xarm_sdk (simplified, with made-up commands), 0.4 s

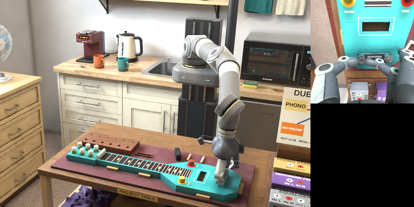R 760 296 73, 0 0 -100, -100 6 0, 17, tips 0 -22 158, 30 106 171, 0 18 160, -30 114 166. Base. Camera 1970 448 809, -88 -31 -35, -34 94 2
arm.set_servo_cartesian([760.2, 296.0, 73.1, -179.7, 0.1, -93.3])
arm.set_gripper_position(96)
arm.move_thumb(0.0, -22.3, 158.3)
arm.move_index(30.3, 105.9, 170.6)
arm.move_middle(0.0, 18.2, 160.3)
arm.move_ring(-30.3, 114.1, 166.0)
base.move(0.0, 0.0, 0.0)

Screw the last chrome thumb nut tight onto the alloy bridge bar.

arm.set_servo_cartesian([760.4, 296.9, 72.7, -179.6, 0.1, -95.0])
arm.set_gripper_position(15)
arm.move_thumb(0.0, -21.0, 156.9)
arm.move_index(30.3, 106.3, 170.1)
arm.move_middle(0.0, 12.7, 158.3)
arm.move_ring(-30.3, 114.3, 166.0)
base.move(0.1, 0.0, 0.0)
